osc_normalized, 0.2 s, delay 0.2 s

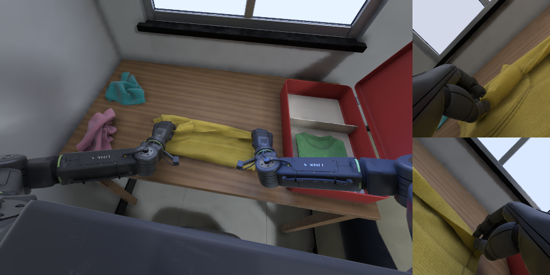R 503 -105 25, 48 1 -88, 87 10 48, 0, tips 13 40 101, 18 50 106, 3 48 105, -11 47 102, -24 48 92. L 474 206 33, 49 0 -87, -87 0 -49, 0, tips 14 -39 102, 18 -50 106, 3 -47 104, -11 -45 102, -23 -46 92. Base. Head 10 58. Camera 121 13 611, 52 9 -85, 17 -98 0

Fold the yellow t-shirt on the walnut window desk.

[-0.018, -0.001, 0.006, -0.004, 0.043, 0.018, 0.54, 0.000, 0.003, -0.002, 0.003, 0.018, -0.001, 0.001, 0.013, 0.000, 0.000, 0.019, 0.000, 0.004, 0.019, 0.000, -0.012, -0.003, 0.011, -0.002, 0.045, -0.010, 0.58, 0.003, 0.008, 0.000, 0.002, -0.015, 0.004, 0.000, -0.012, -0.001, 0.000, -0.011, -0.004, -0.001, -0.019, 0.000, 0.000, 0.000, 0.000, 0.000, 0.000]
